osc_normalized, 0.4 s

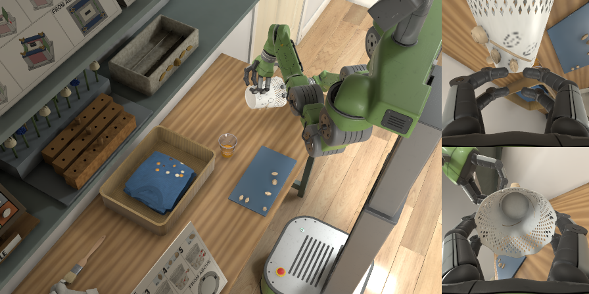R 437 -246 162, 57 81 14, 63 -32 -71, 112, tips 18 -64 147, 18 64 147, -18 64 147, -18 -62 147. L 503 -147 234, 21 26 -94, -78 62 0, 21, tips 19 18 131, 18 -18 131, -18 -18 131, -18 18 131. Base. Camera -22 1138 1606, 28 -55 -78, -87 -49 3

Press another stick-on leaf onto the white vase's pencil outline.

[0.000, 0.000, 0.000, 0.000, 0.000, 0.000, -0.54, 0.000, 0.000, 0.000, 0.000, 0.000, 0.000, 0.000, 0.000, 0.000, 0.000, 0.000, 0.000, 0.081, -0.055, -0.004, 0.000, 0.000, 0.000, 0.67, 0.000, 0.000, 0.000, 0.000, 0.000, 0.000, 0.000, 0.000, 0.000, 0.000, 0.000, 0.000, 0.000, 0.000, 0.000]
